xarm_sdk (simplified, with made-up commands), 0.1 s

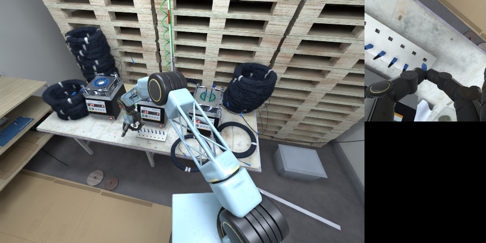R 712 519 106, 0 0 -100, -29 96 0, 0, tips 0 -12 175, 30 107 171, 0 10 177, -30 95 176. Base. Head -2 50. Camera 18 201 989, 65 -2 -76, -4 -100 0
arm.set_servo_cartesian([712.5, 519.0, 106.2, 179.9, -0.1, -162.9])
arm.set_gripper_position(0)
arm.move_thumb(0.0, -11.9, 175.2)
arm.move_index(30.3, 107.3, 170.8)
arm.move_middle(0.0, 10.1, 177.4)
arm.move_ring(-30.3, 94.9, 176.4)
base.move(0.0, 0.0, 0.0)
head.move(-2.1, 49.6)

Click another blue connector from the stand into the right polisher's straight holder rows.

arm.set_servo_cartesian([712.4, 519.1, 126.7, 180.1, -0.3, -162.9])
arm.move_thumb(0.0, -2.2, 170.8)
arm.move_index(30.3, 107.7, 170.6)
arm.move_middle(0.0, -5.5, 170.2)
arm.move_ring(-30.3, 95.4, 175.9)
base.move(0.1, 0.0, 0.0)
